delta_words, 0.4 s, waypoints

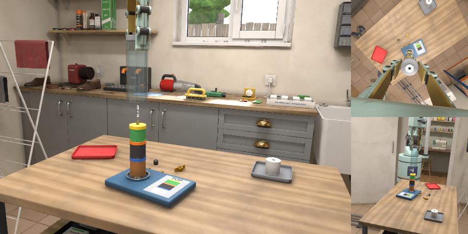R -100 -31 781, 0 100 0, 42 0 -91, 57. Base. Camera 1220, 1 21 98, 100 -3 0

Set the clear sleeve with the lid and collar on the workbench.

R left 25 near 10 tipaway 0 close 6 B500500500
